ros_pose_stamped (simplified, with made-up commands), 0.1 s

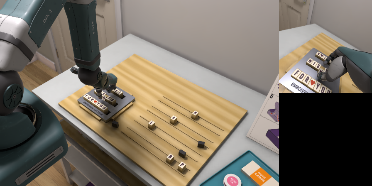R 474 184 866, -4 26 -97, 100 1 -4, 20, tips 15 22 125, 15 71 126, 7 44 74. Base. Camera -41 -484 1627, 54 50 -68, 67 -74 -1
pose: {position: {x: 0.4742, y: 0.1838, z: 0.8659}, orientation: {x: -0.698, y: -0.704, z: -0.077, w: 0.105}}
gripper: {position: 0.0202}
thumb: {thumb_x: 0.0152, thumb_y: 0.0221, thumb_z: 0.1245}
index: {index_x: 0.0152, index_y: 0.0710, index_z: 0.1257}
middle: {middle_x: 0.0067, middle_y: 0.0436, middle_z: 0.0740}
base: {forward: 0.0000, left: 0.0000, turn_left: 0.000}

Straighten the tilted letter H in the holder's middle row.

pose: {position: {x: 0.4744, y: 0.1838, z: 0.8630}, orientation: {x: -0.699, y: -0.703, z: -0.077, w: 0.104}}
thumb: {thumb_x: 0.0151, thumb_y: 0.0225, thumb_z: 0.1237}
index: {index_x: 0.0151, index_y: 0.0707, index_z: 0.1257}
middle: {middle_x: 0.0067, middle_y: 0.0437, middle_z: 0.0733}
